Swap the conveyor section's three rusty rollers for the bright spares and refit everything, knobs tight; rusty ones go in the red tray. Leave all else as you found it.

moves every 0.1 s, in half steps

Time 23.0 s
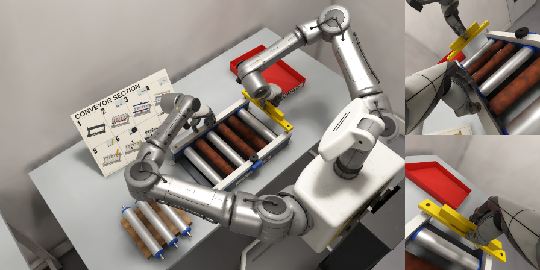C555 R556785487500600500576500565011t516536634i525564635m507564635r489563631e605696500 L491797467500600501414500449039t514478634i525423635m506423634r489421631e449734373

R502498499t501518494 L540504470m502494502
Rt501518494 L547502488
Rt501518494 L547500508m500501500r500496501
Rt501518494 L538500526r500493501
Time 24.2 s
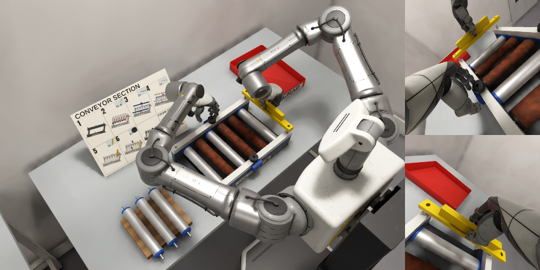C555 R557785488500600500576500565011t516536634i525564635m507564635r489563631e605696499 L492797483501600499414500450044t514478634i526414636m506422635r489419631e454737387

Rt500518494 L456498489i498509499e495500491
Rt500518494 L464498468i499511499e484494474
Rt500518494 L480498452i500512499
Rt500518494 L500498446
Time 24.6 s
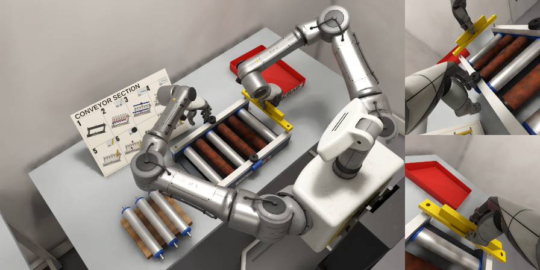C555 R556785488500600500576500565011t516536634i525564635m507564635r489563631e605696500 L486798477500600500414500449039t514478634i523426635m507421635r489420631e452736382

Rt500518494 L518496449i502501500
Rt500518494i499489496 L527500453i501498500
Rt500518494 L531506455i501496500m501497501
Rt500518494 L534506460m501494502
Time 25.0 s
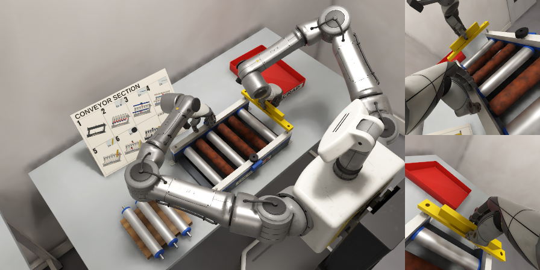C555 R556785487500600500576500565011t516536634i525563635m507564635r489563631e605696500 L491797467500600501414500449039t514478634i525423635m506423634r489421631e448734373

Rt500518494 L540504470i500497500m501493502e498494494
Rt500518494i498490496 L546502487i500498501m500497501e503494510
Rt500518494 L549500507m500501500r500495502e508500527
Rt500518494 L538500526r499494502e513504536
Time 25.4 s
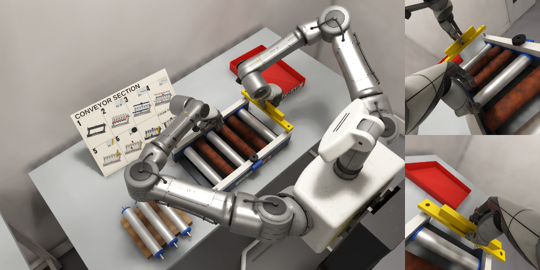C555 R556785487500600500576500565011t516536634i525563635m507564635r489563631e605696500 L499797466500600500414500449042t514478634i525420636m507420636r489423631e448733373

Rt500518493 L520500541r499494501
Rt500518493 L499500547
Rt500518494 L483498549r498498500
Rt500518494 L475498546r498503500
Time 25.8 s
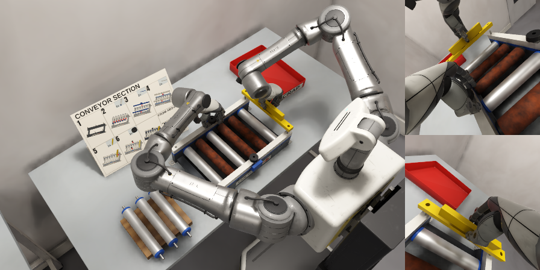C555 R556785488500600500576500565011t516536634i525563635m507564635r489563631e605696500 L499797475501600499414500450043t514478634i525420636m507418636r488416632e452735381

Rt500518494 L474498541r499503500
Rt500518494 L468496536m499505499r500503500
Rt500518494 L461496528i499503499
Rt500518494 L457498514
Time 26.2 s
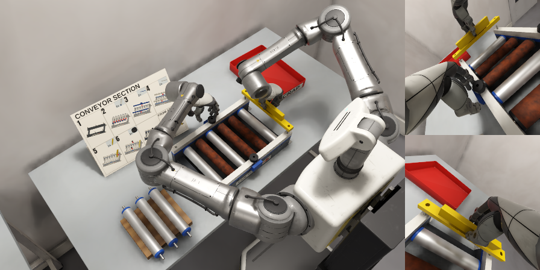C555 R557785488500600500576500565011t516536634i525563635m507564635r489563631e605696500 L493797482501600499414500450045t514478634i526414636m506421635r488419632e454737387

Rt500518494 L456498489i499510499m500499500e494498492
Rt500518494 L464498468i500510499m500499500
Rt500518494 L480498452i500511499
Rt500518494 L500496446i501507499
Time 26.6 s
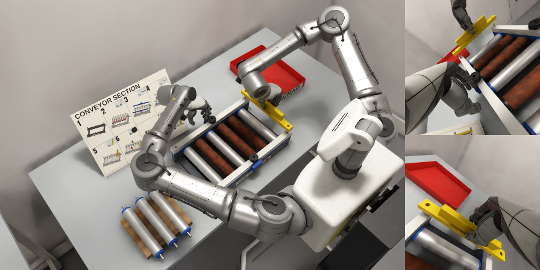C555 R556785488500600500576500565011t516536634i525563635m507564635r489563631e605696499 L486797477500600500414500449039t514478634i524426635m506421635r488420632e452736382

Rt500518494 L517496448i501502500
Rt500518494 L527500453i501498500
Rt500518494 L531506455i501495501
Rt500518494 L536506461e495492484
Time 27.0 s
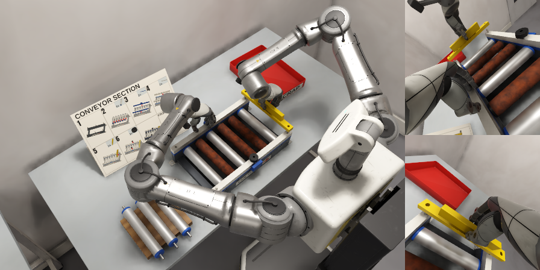C555 R556785487500600500576500565011t516536634i525563635m507564635r489563631e605696499 L490796468500600501414501449038t514478634i525424635m506425634r488420632e448735373

Rt500518494 L540504470m501494502
Rt499518494 L547502485r501497500
Rt499518494 L548500505m501500500r501494501
Rt499518494 L540500524m500501500r501493501
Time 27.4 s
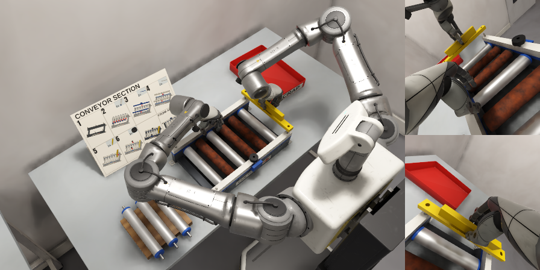C555 R556785487500600500576500565011t516536634i525563635m507564635r489563631e605697499 L499797465500600500414500449041t514478634i525421636m507420636r489424631e448733373

Rt499518494 L521498542r500493501
Rt499518494 L500500548r499494501
Rt499518494 L483498549r499497501
Rt499518494 L483498542r498502500
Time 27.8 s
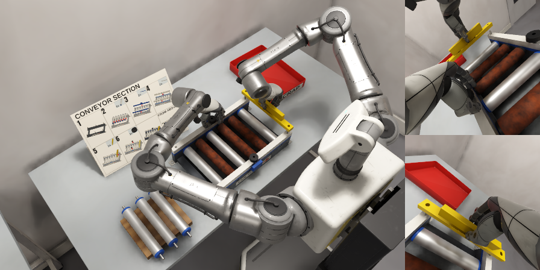C555 R556785488500600500576500565011t516536634i525563635m507564635r489563631e605697499 L499797475500600499414500450043t514478634i525421636m507417636r489416632e452735381

Rt499518494 L495498532r499503500
Rt499518494 L505498522m499504499r499503499
Rt499518494 L506498511m499503499r500503499
Rt499518494 L503496503m500501499
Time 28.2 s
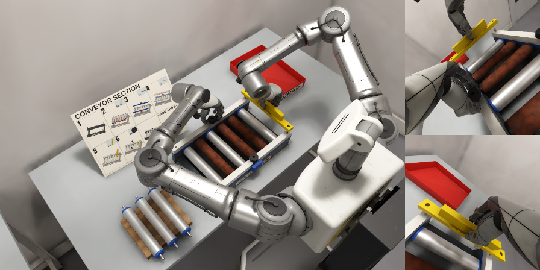C555 R556785488500600500576500565011t516536634i525563635m507564635r489563631e605697499 L499797479500600499414500449041t514478634i525421636m506421635r489419631e454736385

Rt499518494 Lr500501500
Rt499518494
Rt499518494
Rt499518494
Rt499518494
Rt499518494
Rt499518494 L504498499
Rt499518494 Le502500509
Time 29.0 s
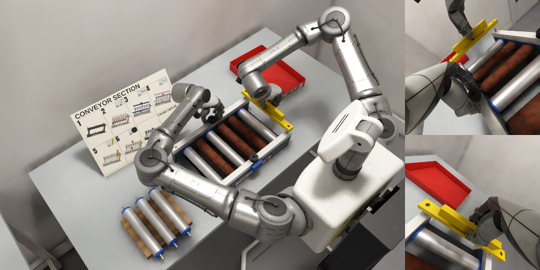C555 R556785488500600500576500565011t516536634i525563635m507564635r489563631e605697499 L499797480500600500414500449041t514478634i525421636m507421635r488420631e454736386

Rt499518494
Rt499518494
Rt499518494
R503496500500502500500t499518494 L499498496
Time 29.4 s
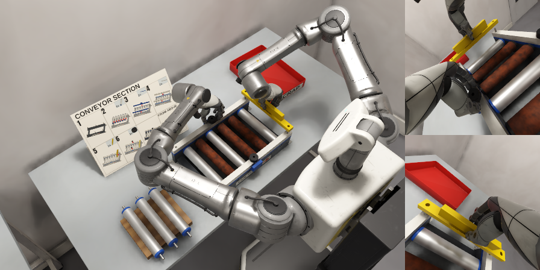C555 R556785488500600500576500565011t516536634i525563635m507564635r489563631e605696500 L499797480500600499414500449041t514478634i525421636m507421635r488420631e454735386

R516492507500514500500t499518494 L496498485
R534486517501528502500t499518494 L492498478
R561478531501550502500t499518494 L486498498
R585474545498570501500t499518494 L479498522
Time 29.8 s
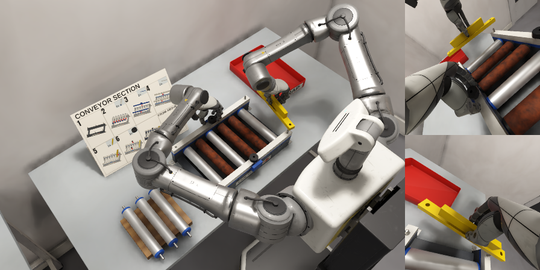C555 R563783491500600501588500548011t516536634i525563635m507564635r489563631e612696501 L497797478500600500414500449044t514478634i526420636m507417636r488420631e453735384

R602480557498584501500t499518494 L468500533e514506530
R606492561500590500500t499518494 L460500527i498504499m500503500
R603502558502590499500t499518494e603518507 L457500504i498508499m500501500
R601516555502588499500t499518494e599524502 L457498478i498509498
